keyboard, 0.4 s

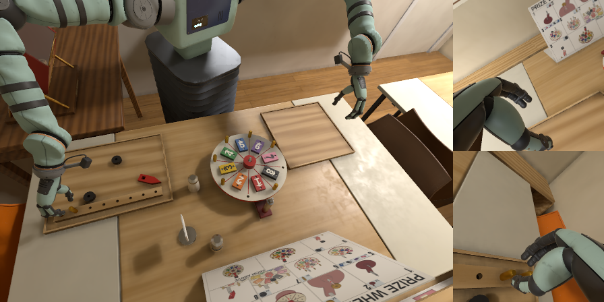R -420 623 208, 0 100 0, -31 0 -95, 26, tips 12 20 104, 18 58 105, 3 59 105. L 435 513 530, -27 96 -12, -40 1 92, 57, tips 13 -4 104, 18 -74 105, 4 -74 105. Base. Camera 706, 5 83 55, 100 -7 0

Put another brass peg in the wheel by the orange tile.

R> d1 x1
